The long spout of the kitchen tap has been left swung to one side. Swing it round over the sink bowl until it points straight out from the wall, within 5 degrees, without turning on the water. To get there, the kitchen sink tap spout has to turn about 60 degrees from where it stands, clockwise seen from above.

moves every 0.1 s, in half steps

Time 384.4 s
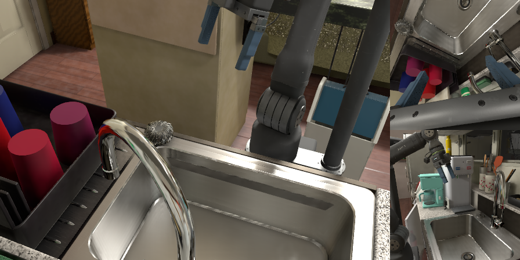C542 R513598405470593477553496415110

hold
R498500499498502499500
R495502497498506496500
R488502492497510493500
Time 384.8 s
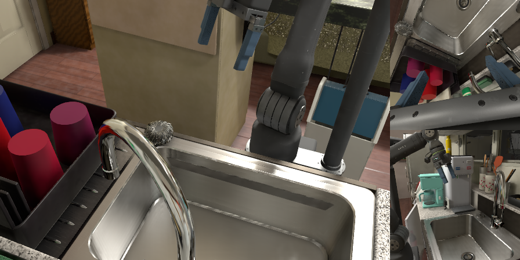C542 R513598404471593477551495414110

R482502488495514490500
R477502485493520486500
R472502481492524483500
R470502480492528483500
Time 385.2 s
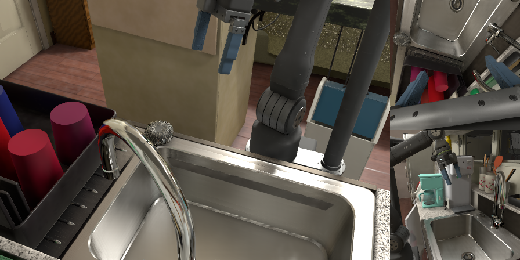C542 R508598401477594476537486408110

R469502482490528482500
R469502482491528480500
R467502481491528480500
R468502479490528482500
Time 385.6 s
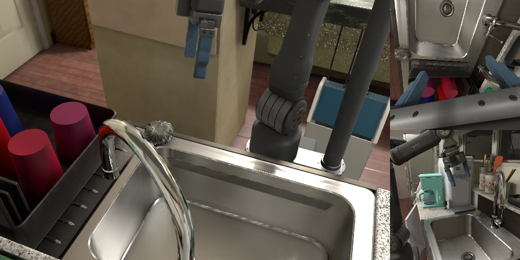C542 R501599397486596474513476404110

R467500481490526482500
R465500480490528482500
R467500481490528482500
R468498479490528482500
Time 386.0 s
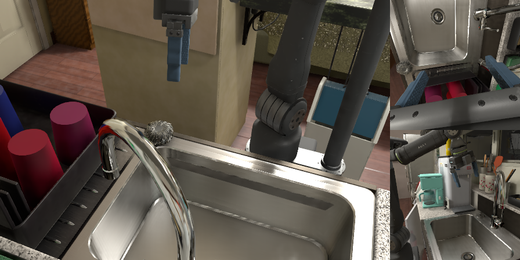C542 R492599392494595469486468406110

R467500478491528480500
R468500479490526482500
R467500481490526482500
R467500481490528482500
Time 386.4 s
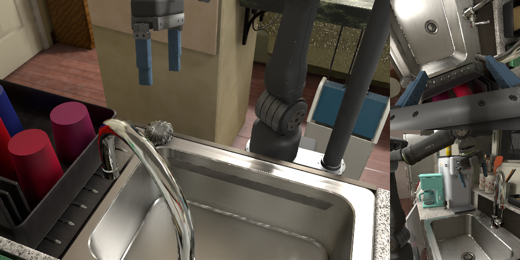C542 R486599388500593463465466413110

R467500478491528480500
R467498478490528479500
R467500478489528481500
R468500479490528482500
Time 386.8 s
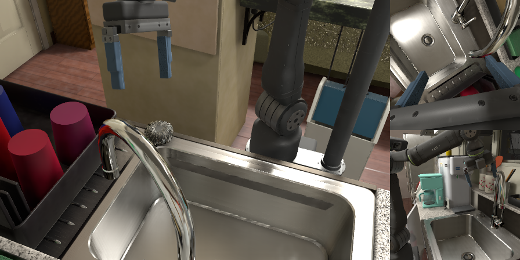C542 R478598382506589455440467427110

R465502477490528482470
R466502475490528482500
R468502476490528482500
R468504476491528480500
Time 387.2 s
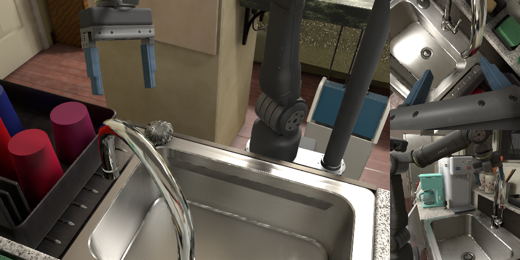C542 R472599378508585449424472442089

R469506475489528481500
R470510473490528482500
R474510474490528482500
R479514474492524483500
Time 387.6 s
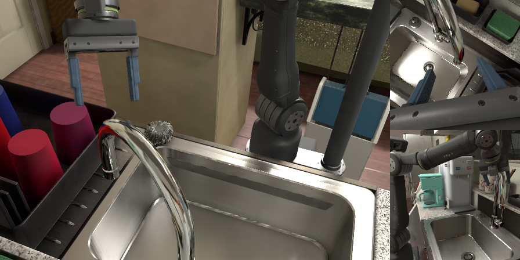C542 R465601372508580441410481462080

R485514479493522486500
R490514482493516488500
R498508489495510492500
R499506494498506496500
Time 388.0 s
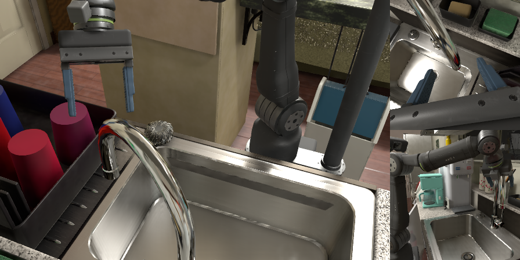C542 R463603368508577436404488474080

R501502498
hold
hold
R500508493
R502518487
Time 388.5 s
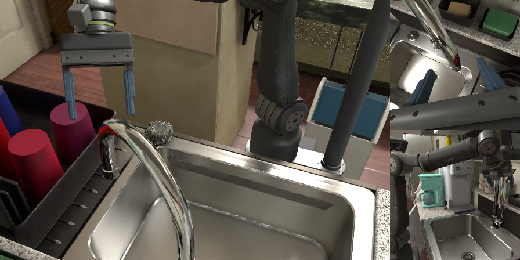C542 R463605367507577436404489475080

R504530476
R504538469
R502544463
R503540466500502500470
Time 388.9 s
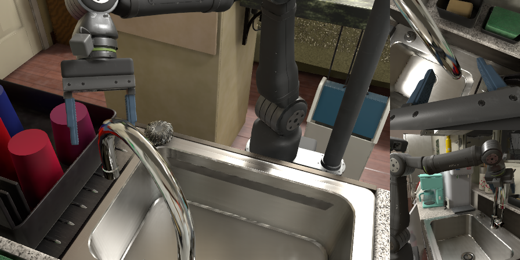C542 R464613360507577436404489475080

R503532473
R502522482
hold
R501502498
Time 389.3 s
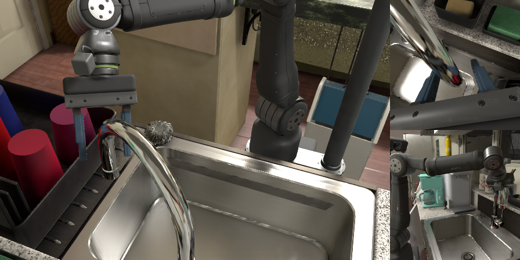C542 R464617357507577436404489476050

R500500500
R500500500500500500465
R500500500
hold
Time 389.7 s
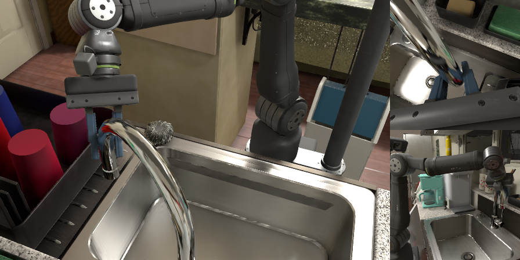C542 R465617357507577436404489476027

hold
R499500502
R506500506500504500500
R516500515500508500500
R530500524503512499500
R542500530504514498500
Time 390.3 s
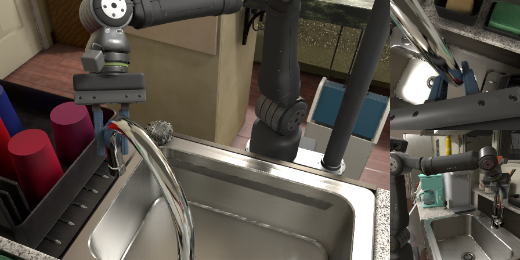C542 R468617359503577436402489482027

R553500532505516496500
R560500529505516496500
R562500526505516496500
R567500522503516495500
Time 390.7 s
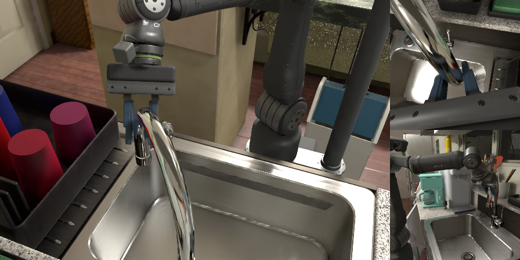C542 R479617366495578438400492498027

R564500515502516497500
R569500512503516495500
R568500506503516495500
R568500502503516495500
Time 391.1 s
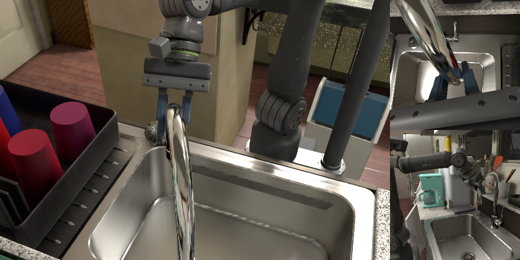C542 R490617369489579440401495511026

R567500496503514495500
R568500492503514495500
R568500487502516494500
R563500484501516496500
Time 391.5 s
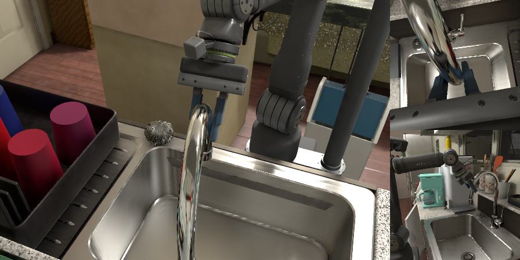C542 R506617368482581444404498528026

R557500482501514496500
R547500483501510496500
R533500486501506496500
R521500490
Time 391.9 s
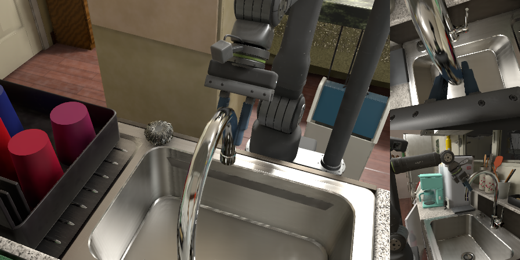C542 R514617366477582447408499538026

hold
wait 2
R503500495500496500519
hold
hold
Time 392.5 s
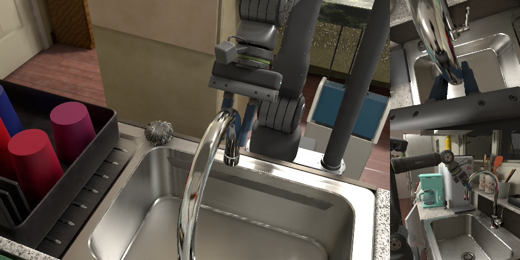C542 R516617365477582447408500539032

hold
hold
hold
R502494504500500500540
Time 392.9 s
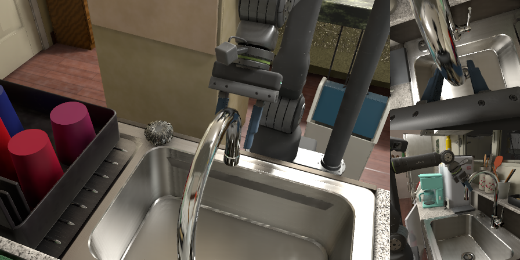C542 R516617365478582447407500538045

R504482512500500500540
R509466523500500500540
R514448533500500500525
R519438541
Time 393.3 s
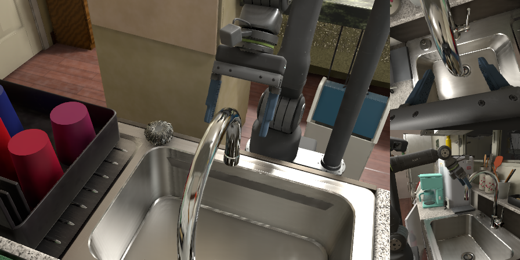C542 R517612368478582447407500538085

R519434544
R515442539
R510460525
R505476515
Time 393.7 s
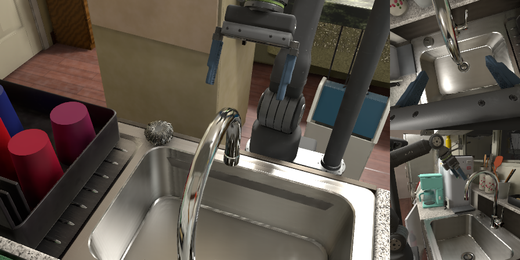C542 R521598378478582447407499538110

R501492506
hold
hold
hold
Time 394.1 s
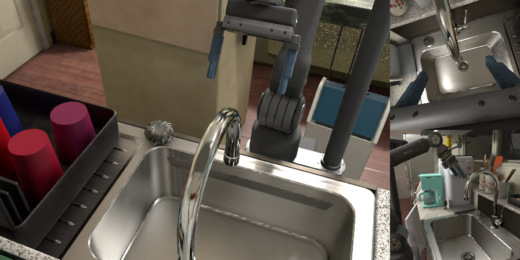C542 R521597378478582447407500538110

hold
hold
hold
hold
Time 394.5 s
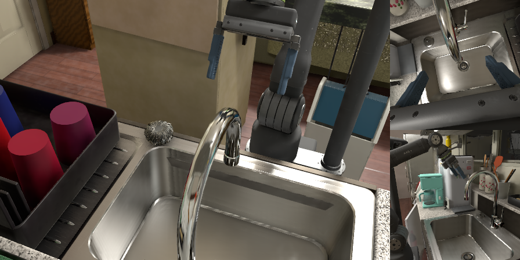C542 R521597378478582447407500538110

hold
hold
hold
hold
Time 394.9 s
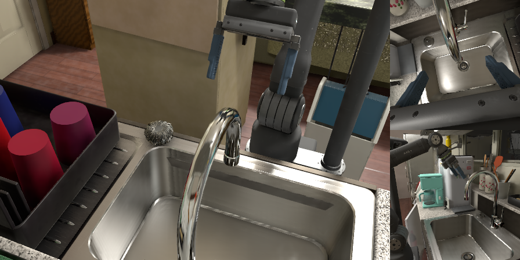C542 R521597378478582447407500538110

done
